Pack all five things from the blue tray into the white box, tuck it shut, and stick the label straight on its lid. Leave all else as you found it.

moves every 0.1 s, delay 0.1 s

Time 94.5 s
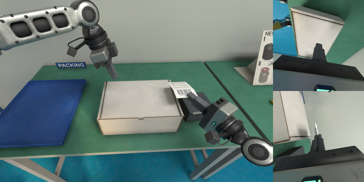C544 R538581330449499586501400499000e623543261 L478577348526597501496500600000e412526298 E496544

R453504500500503499500
R456506499
R458506499
R460508500
R463508500e468520528
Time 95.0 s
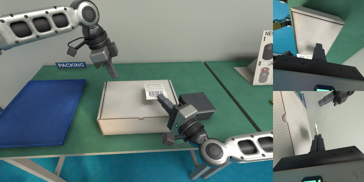C544 R514584330451500587500400499000e607557282 L478577348526597501496500600000e412526298 E496544

R471506499
R480504499
R490503500
hold
hold
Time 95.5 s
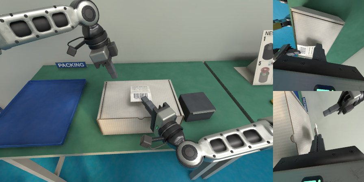C544 R504586329451500587500400499000e598562288 L478576348526597501496500600000e412526298 E496544

hold
R500505500 L507504501e505498502
R500511500 L515509501
R500514500 L524514502
R500514500 L530519503
R500514500499500501500 L534522503
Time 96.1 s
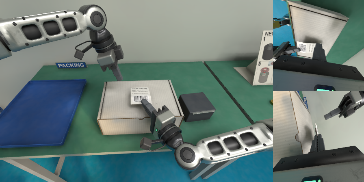C544 R504591329451500587500400499000e597565287 L486581349526597501496500600000e419529301 E496544

R500512499 L534522503
R500507500 L528522502
L519521502e517508503
L509519501
L503517501
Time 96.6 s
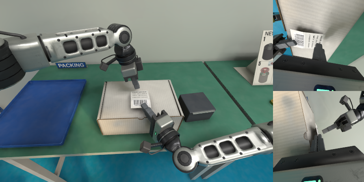C544 R504595329451500587501400500000e597566287 L500593350525597501496500600000e431534303 E496544

R500500500 L500514500
L500510500
L499508500
L499507500
L499504500
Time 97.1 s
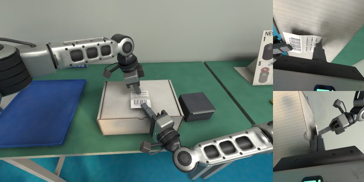C544 R504595329451500587501400500000e597566287 L501599350526597501496500600000e431537303 E496544

hold
hold
R500497500500500500510 L499504500
R500495500
hold
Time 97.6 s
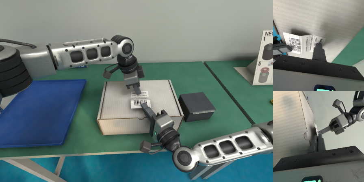C544 R504595330451500587500400500010e597566287 L501600350526597501496500600000e431537304 E496544

R501500499
R504500494
R507500489
R510499486500499500504 L499504501500501500500
R514497486500499499509 L499503500
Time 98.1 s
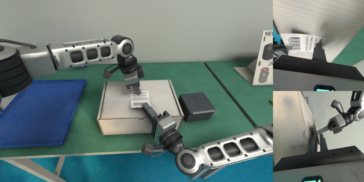C544 R506594326451500587500400500010e600565285 L501600350526597501496500600000e431538304 E496544

R520492492500496500500 L499500497
R526487500500492500509 L499495493
R531482504501490500500 L500492489
R534479506501490500508 L501492486
R534479507500490500500 L501497484
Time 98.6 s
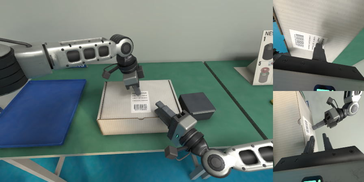C544 R520587324441500581500400500036e617550271 L501597346526597501497500600000e428536303 E496544

R532481507500490500504 L501500485
R526486505500492500500 L500504490e495499499
R518491504500495500500 L500507494e497499499
R509495502 L500509497
L500508500
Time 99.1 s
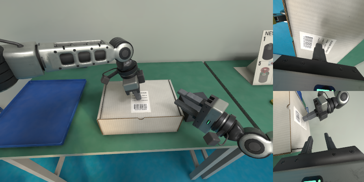C544 R534579327430500572500400499040e624540257 L501599340526597501497500600000e425536302 E496544

L500505500
hold
L500499497
L500494493
L501491489
